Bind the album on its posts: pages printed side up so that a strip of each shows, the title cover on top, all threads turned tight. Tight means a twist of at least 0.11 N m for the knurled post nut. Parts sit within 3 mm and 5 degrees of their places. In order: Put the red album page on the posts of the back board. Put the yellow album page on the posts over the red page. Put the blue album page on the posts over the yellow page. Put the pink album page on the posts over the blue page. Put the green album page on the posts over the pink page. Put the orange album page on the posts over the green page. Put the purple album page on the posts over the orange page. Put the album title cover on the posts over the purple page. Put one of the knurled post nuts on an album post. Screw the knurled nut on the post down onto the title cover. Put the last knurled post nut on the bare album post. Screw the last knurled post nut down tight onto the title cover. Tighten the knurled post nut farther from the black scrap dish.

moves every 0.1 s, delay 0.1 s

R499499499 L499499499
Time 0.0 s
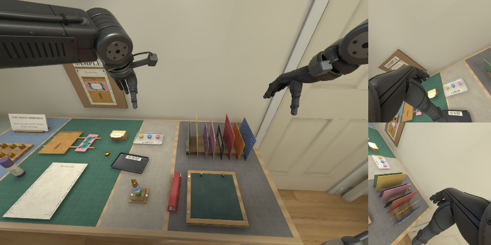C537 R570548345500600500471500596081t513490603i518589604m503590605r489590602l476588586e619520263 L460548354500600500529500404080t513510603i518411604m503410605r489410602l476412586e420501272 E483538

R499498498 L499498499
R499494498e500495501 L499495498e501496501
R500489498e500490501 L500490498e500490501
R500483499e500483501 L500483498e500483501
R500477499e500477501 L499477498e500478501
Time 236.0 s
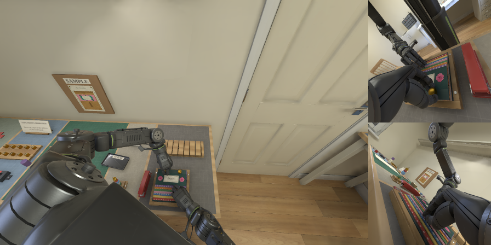C546 R487671308456576548449435557000t508534602i517538604m503541606r490551601l477540592e561624221 L474669335500600500451500587012t513474604i520449605m505448605r491465551l482466546e416589317 E533546

L500499499500448500500t500502500i500497500m500498500r500500499l500500499
L500499499500439500500t501502500i500497500m500497500
L500499499500436500500t501503500i500496500m500496500
L499499499500437499500t500499500i500501500m500502500r500501506l501502506
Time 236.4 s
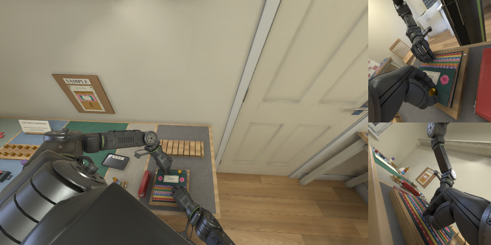C546 R487671308456576548449435557000t508534602i517538604m503541606r490551601l477540592e561624221 L475669335499600500418499558017t513476604i520446605m505447605r492465549l482466544e409584314 E533546

L500499499500453498500t500493498
L500499499500473498500t502477492i499510497m499511496r500500504l500500503
L501499499500500499500t504465482i498517493m499516492r500499498l500499499
L501499499500522499500t504471486i498514494m499513493r500500498l501500498
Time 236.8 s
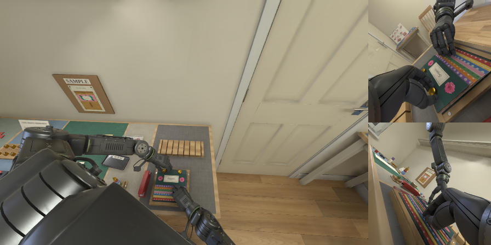C546 R487671308456576548449435557000t508534602i517538604m503541606r490551601l477540592e561624221 L474669336500600500400500506012t513473604i520447605m505448605r492466554l482468550e403578311 E533546

L502499499500537500500t504473488i498513496r500500498l501500498
L502499499500545499500t503475488i497511496m500512494r500500498l501500498
L502499499500548499500t501479491i498510497m501510496
L501499498500550499500t498486495i498505498m501504498r500500498l500500498e525518514
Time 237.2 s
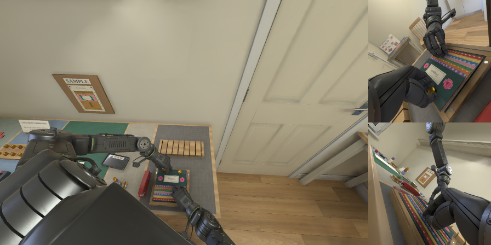C546 R487671308456576548449435557000t508534602i517538604m503541606r490551601l477540592e561624221 L474669335500600500406500534009t515471604i520449604m504450604r492466552l483467547e406581311 E533546

L501499498500550500500t496488496i499504499m501502499r500500498l500500498
L500499498500549500500t494490497i499503499m501501499r500500498
L500499498500537501500t494492497m501501499r500500498l500499498
L500499498500523501500r500499498
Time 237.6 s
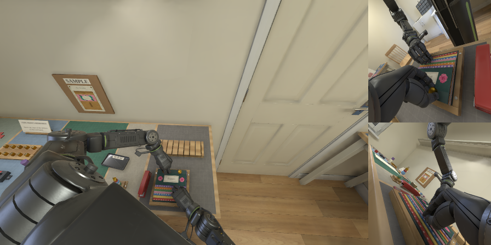C546 R487671308456576548449435557000t508534602i517538604m503541606r490551601l477540592e561624221 L474669335501600500435500576010t516472604i520448605m504450604r492466549l482467545e413587315 E533546

Lt494490497
Lt495486495i499506498m500504498l500499499
Lt495482493i499508498m500506498r499499499
hold
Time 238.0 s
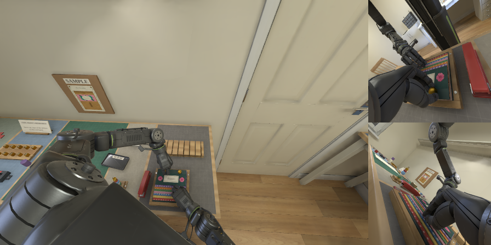C546 R487671307456576548449435557000t508534602i517538604m503541606r490551601l477540592e561624221 L474669335500600501450500587011t516472604i520448605m505449604r492465548l482466543e416588317 E533546

L500499498500499500500t496485495i499507498
L500499498500483500500t499494498i500502499m500502499r501500500
L500499498500464500500t501500500i500499500m500499500
L500499499500448500500t501501500i500498500m500498500
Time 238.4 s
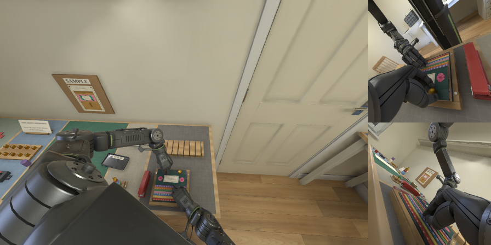C546 R487671307456576548449435557000t508534602i517538604m503541606r490551601l477540592e561624221 L474669335500600500444500583011t514473604i520448605m504450604r492464547l482465543e415588317 E533546

L500499499500440499500t501501500i500497500m500497500
L500499499500436499500t501501500i500497500
L499499499500437499500t499500500i500501501m501501501r499502508l500502507e475472490
L500499499500452499500t499494499i500501500m501501500
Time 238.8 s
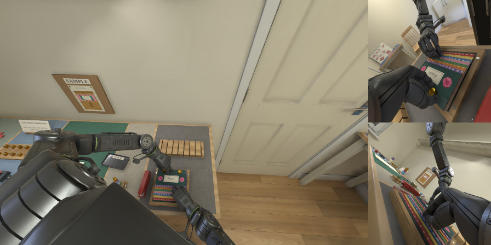C546 R487671308456576548449435557000t508534602i517538604m503541606r490551601l477540592e561624221 L475669335499600501406499535017t514475604i520445605m504447604r492464547l482465543e407582312 E533546

L500499499500473498500t501480493i499508497m500508497r499501505l500501505
L501499499500500499500t502474490i498511496m499511495r500499499l500499499
L501499499500522499500t502480492i499508497m499509496r500500498l501499498
L502499499500538500500t503479491i499509497m500509496r500500498
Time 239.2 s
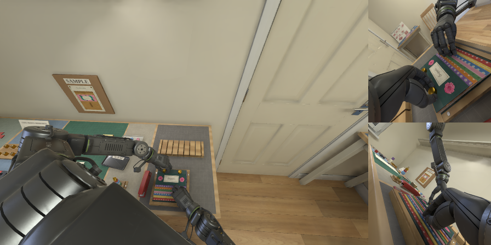C546 R487671308456576548449435557000t508534602i517538604m503541606r490551601l477540592e561624221 L474669335499600500400499508010t513471604i519448604m504448604r492466553l482466548e403578311 E533546

L502499499500545499500r500500498l501499498
L502499499500549499500t500483493i499508498m501507497r500500498
L501499498499550499500t497484494r500500498l500500498
L501499497500550500500t495485494i499507498m500504498r500500498l500500498
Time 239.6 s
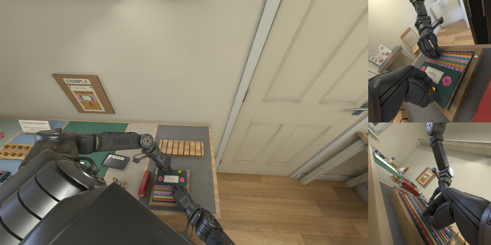C546 R487671307456576548449435557000t508534602i517538604m503541606r490551601l477540592e561624221 L474669336500600501414500551009t517471604i520447605m505450604r492466551l482465545e407583312 E533546

L500499497500549500500t494486494i499505498m500503498r500499498
L500499497500537500500t494488496i499504499m500502499r500499498l500500498
Lt493488496m501501499l500499499
Lt494485495i499506498m501503499r500499499
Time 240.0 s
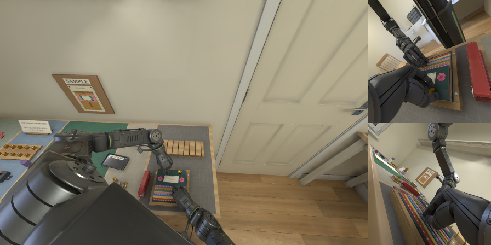C546 R487671307456576548449435557000t508534602i517538604m503541606r490551601l477540592e561624221 L474669335501600500446500584010t517472604i519447605m504450604r492465548l482466543e415588316 E533546

L500499498500505501500i499507498
Lt494486495r500499499
Lt493489496i500505499m501502499
Lt492490496i500504499m501501499
